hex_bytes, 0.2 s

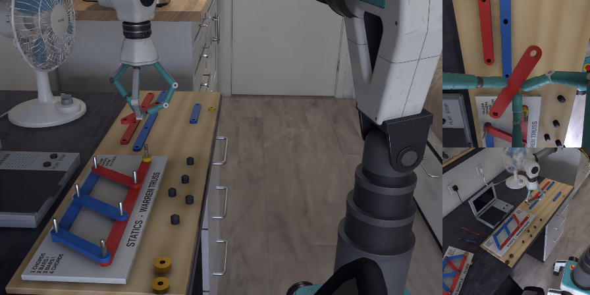R -178 438 1014, 0 100 1, 84 0 -54, 20, tips 0 -21 167, 11 8 166, -12 8 166. Base. Camera 513, 0 44 90, 100 0 0

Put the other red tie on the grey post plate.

5E491A7F87F47FF8F1F8C800800800800800800800800800800800800
